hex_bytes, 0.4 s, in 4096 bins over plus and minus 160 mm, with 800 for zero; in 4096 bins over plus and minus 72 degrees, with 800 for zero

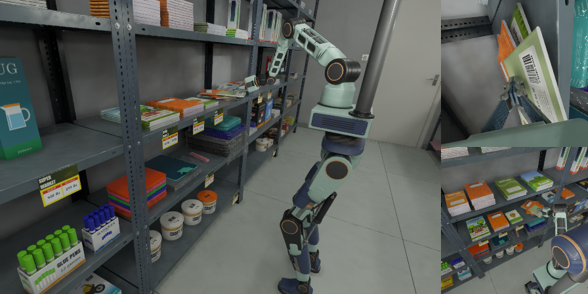R 90 266 1686, -84 40 37, 37 92 -16, 0. Base. Camera 1263, 2 38 93, 100 -5 0

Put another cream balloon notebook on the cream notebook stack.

8247066DC8337E17F3D37800800800
